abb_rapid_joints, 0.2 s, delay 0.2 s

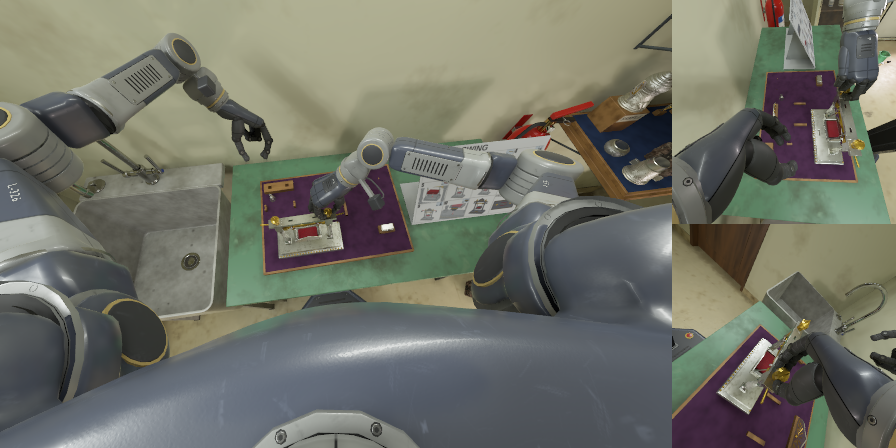R joints 44 63 -101 101 86 -57 -44, 367 -29 253, 0 -1 -100, -12 99 -1, 17, tips 15 30 124, 24 61 125, 6 63 125, -10 42 56, -22 41 52. L joints 27 87 -102 49 126 -81 -40, 530 145 332, -51 10 -86, -34 89 30, 32, tips 15 -23 124, 23 -70 126, 7 -70 125, -10 -40 66, -22 -39 60. Torso joints 808. Base. Head -9 67. Camera 92 -9 824, 38 -6 -92, -15 -99 0
T_ROB_R: MoveAbsJ [43.6,63.1,-100.9,101.2,85.5,-56.7,-43.8], vmax, fine, tool0;
T_ROB_R: g_MoveTo 16.6;
T_ROB_R: Set_thumb [14.7,30.3,124.0];
T_ROB_R: Set_index [23.9,60.9,125.5];
T_ROB_R: Set_middle [6.5,62.8,125.1];
T_ROB_R: Set_ring [-10.3,41.6,56.3];
T_ROB_R: Set_little [-21.7,40.9,51.5];
T_ROB_L: MoveAbsJ [26.8,87.4,-102.2,49.3,126.3,-81.1,-39.8], vmax, fine, tool0;
T_ROB_L: g_MoveTo 32.1;
T_ROB_L: Set_thumb [14.9,-23.0,124.3];
T_ROB_L: Set_index [23.5,-70.1,125.8];
T_ROB_L: Set_middle [6.6,-70.0,125.4];
T_ROB_L: Set_ring [-9.8,-40.5,65.7];
T_ROB_L: Set_little [-21.7,-39.0,59.5];
Set_torso [807.7];
Set_base [0.0,0.0,0.0];
Set_head [-8.8,67.3];

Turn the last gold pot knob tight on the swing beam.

T_ROB_R: MoveAbsJ [51.8,53.2,-106.4,115.5,42.1,-57.2,13.3], vmax, fine, tool0;
T_ROB_R: g_MoveTo 1.6;
T_ROB_R: Set_thumb [17.0,44.3,120.0];
T_ROB_R: Set_index [22.9,53.2,122.5];
T_ROB_R: Set_middle [6.1,56.4,122.7];
T_ROB_R: Set_ring [-10.3,43.6,55.4];
T_ROB_R: Set_little [-21.7,41.9,50.5];
T_ROB_L: MoveAbsJ [26.7,87.4,-102.2,49.3,126.3,-81.1,-39.8], vmax, fine, tool0;
T_ROB_L: Set_thumb [14.7,-22.4,124.4];
T_ROB_L: Set_index [23.4,-69.9,125.7];
T_ROB_L: Set_middle [6.6,-69.9,125.4];
T_ROB_L: Set_ring [-9.8,-40.6,65.5];
T_ROB_L: Set_little [-21.5,-39.0,59.5];
Set_base [0.2,0.0,0.0];
Set_head [-8.8,67.2];
